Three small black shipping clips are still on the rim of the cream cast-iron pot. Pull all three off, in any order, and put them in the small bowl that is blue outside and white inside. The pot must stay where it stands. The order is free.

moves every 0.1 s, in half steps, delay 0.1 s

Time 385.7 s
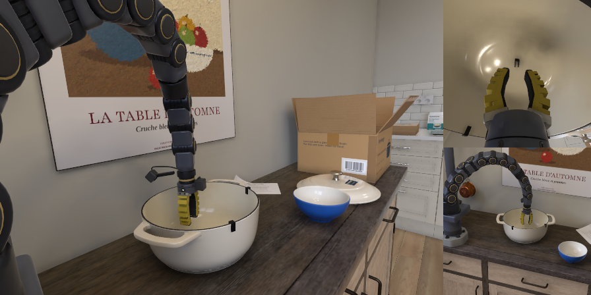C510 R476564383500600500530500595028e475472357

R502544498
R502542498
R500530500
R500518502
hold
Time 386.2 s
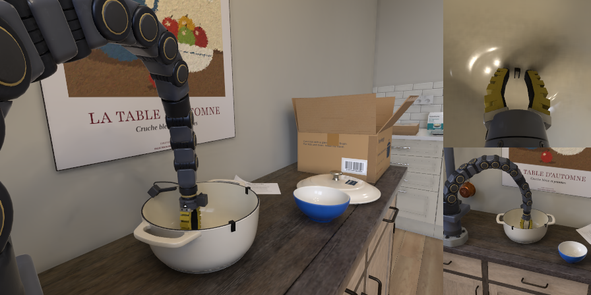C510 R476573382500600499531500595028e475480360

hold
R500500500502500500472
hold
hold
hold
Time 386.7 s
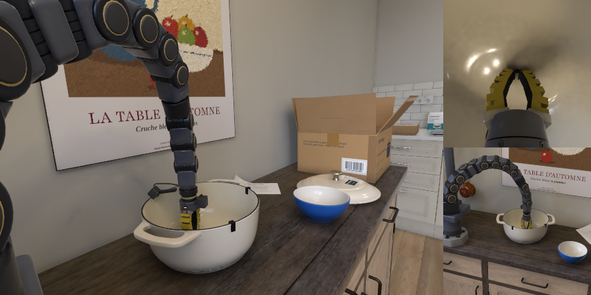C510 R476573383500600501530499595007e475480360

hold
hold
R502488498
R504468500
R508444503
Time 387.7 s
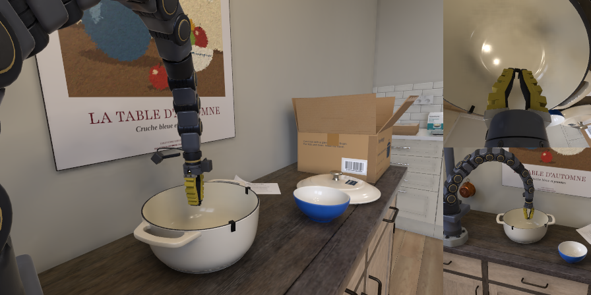C510 R482546384501600504535496594004e480459350

R576444519514522495500
R593470523516522494500
R601488524516522494500
R603496524516522494500
R603502524516520494500
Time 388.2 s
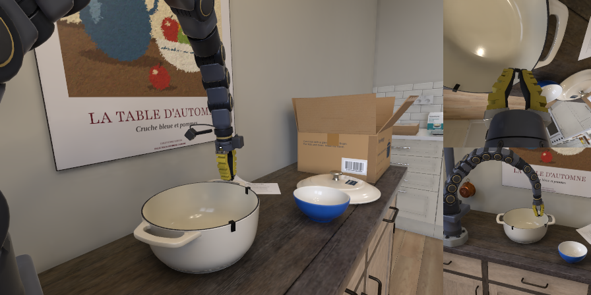C510 R507537389508598516553482583004e492457345

R603502526515520492500
R603502526515522492500
R603500526517522492500
R603502524516522494500
R603502526516522494500
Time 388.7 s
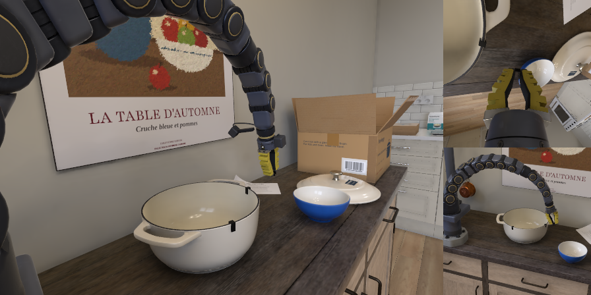C510 R536537396518594528566468567004e502466347

R603508524516522494500
R601516524515522492500
R589538521515522492500
R574556519516520494500
R552556515514516495500
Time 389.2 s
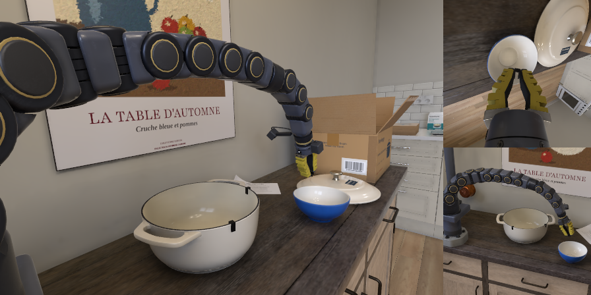C510 R561545401529589535576456548004e511486353

R531546509510512497500
R513530505506508499500e502538504
R506514503
hold
hold
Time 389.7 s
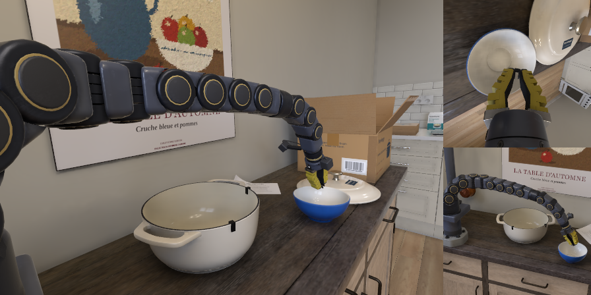C510 R566551402533587538578453541004e513495353

hold
hold
R502518498
R504536498
R506552495
R508558497
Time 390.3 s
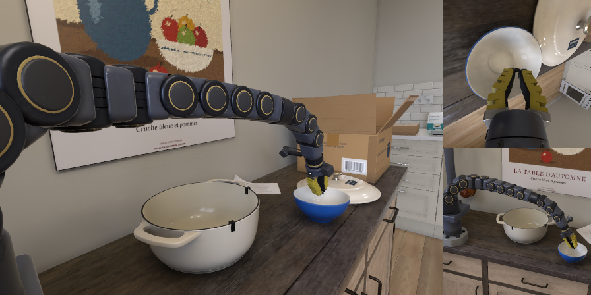C510 R566558402532587538578453541004e514500353

R508556501
R508542503e514532499
R505524506e512510499
R502514502500500500514e508504499
hold
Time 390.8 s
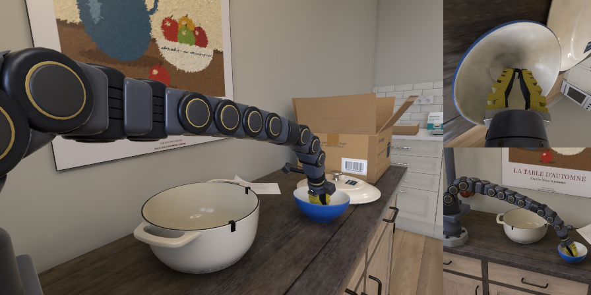C510 R568568402533587538578453541006e517508353

hold
hold
R500502500
hold
hold
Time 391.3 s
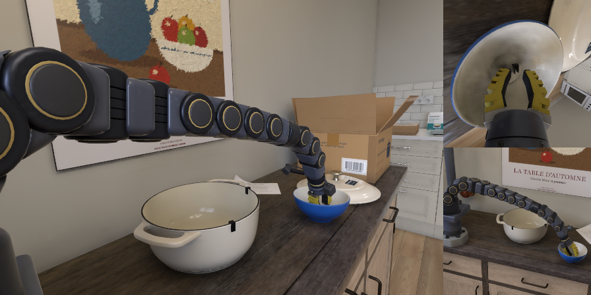C510 R568569403532587538578453541022e518508353

hold
R496478496
R491456493
R481434494496500502500
R471420493491500507503
R463412492487502511500
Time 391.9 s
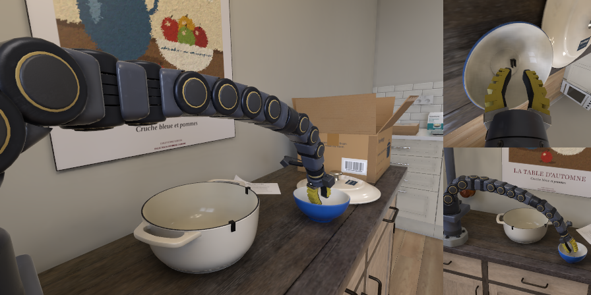C510 R564558401531588536579455542022e515493353

R455412492483502514503
R439424490481502516500
R424436487481502516500
R414458484481502516500
R408476485481502516500
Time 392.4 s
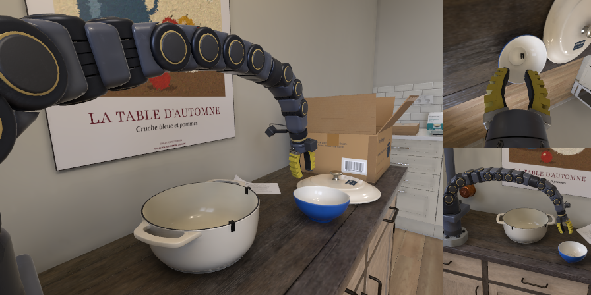C510 R548538398520595522584472546028e507472353

R402488483481502516500
R400498482479502516500
R402504482481502516500
R412510483483502516500
R430514487485502514500
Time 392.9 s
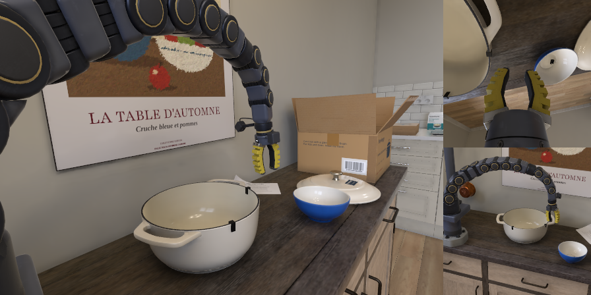C510 R523536394506600507588491547028e497464354

R453514493489502509500
R474512497
R488506497498500502500
hold
hold
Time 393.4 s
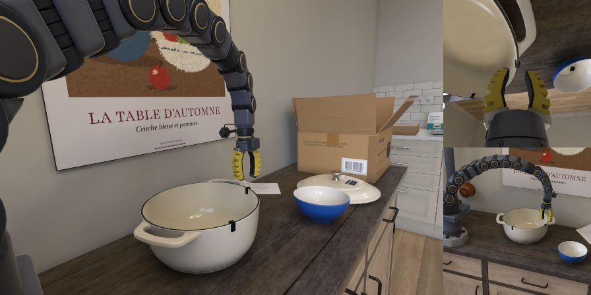C510 R513539392500600500588500547028e494464356

hold
R500518500
R500536500
R500544500500498500500
R500540500
R500530500
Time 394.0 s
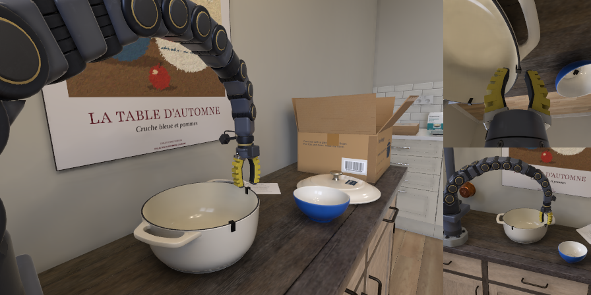C510 R513547392500600500588500547028e494470357

R500516498
R500506498
R500502500
R500500500500500500471
hold
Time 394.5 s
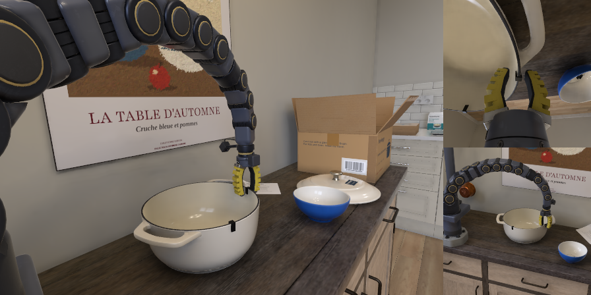C510 R513550392500600500588500547028e495471358

hold
hold
hold
hold
hold
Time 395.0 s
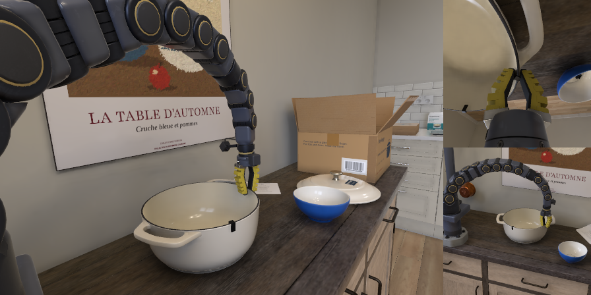C510 R513550392501600500588499548006e495471358

hold
R498492498
R498478500500502500500
R504456502504506498500
R516444502510510495500
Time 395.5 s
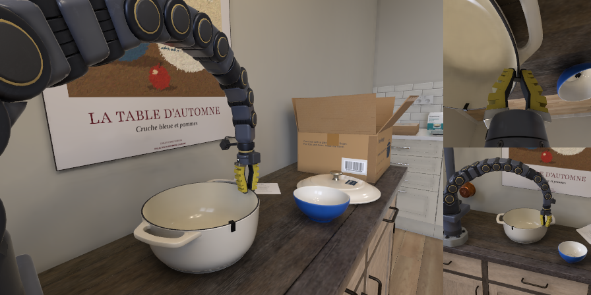C510 R514546392501600501588499547004e495467356

R551452509517518492500
R582470516523524490500
R598488517525526488500e538518482
R602500518525526488500
R602514520525526488500
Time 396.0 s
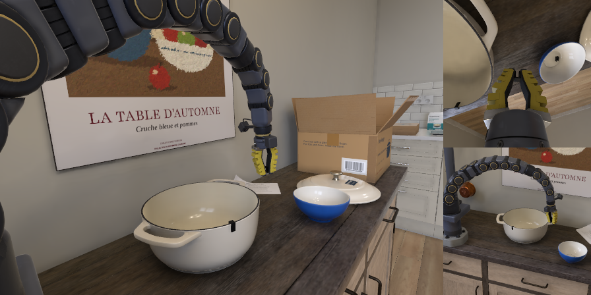C510 R532538395511598518595484527004e503467351

R598528518525526488500
R594540517527526485500
R586550516527524485500
R567544511521520488500
R545538508515516492500
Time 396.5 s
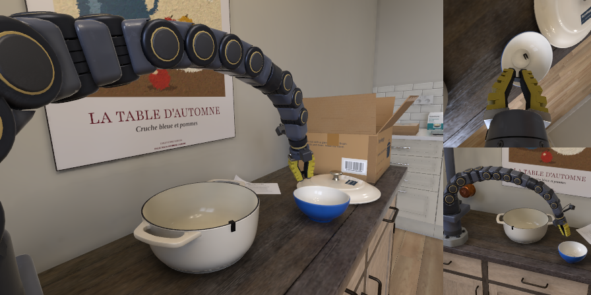C510 R557547400528590535595470499004e511484352

R523524506510510495500
R510512503
R504502502
hold
hold
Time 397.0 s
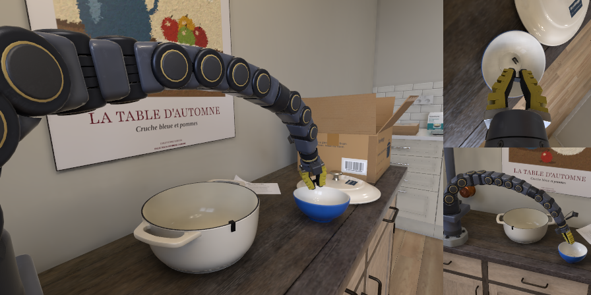C510 R562551400533587538594468492004e512488352

hold
R506516499
R512534499
R518552498
R520564498
R518556500
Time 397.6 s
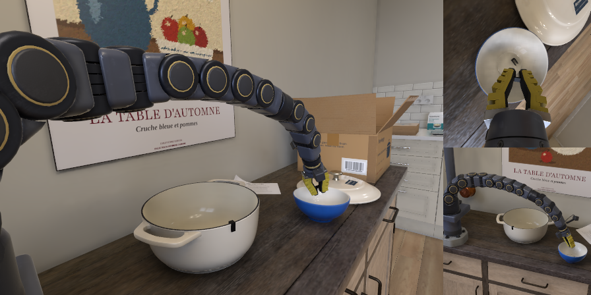C510 R565560400533587537594468492004e515498353

R513544505
R507528505
R502516502502500500514
R500504502
R502500502500500500500
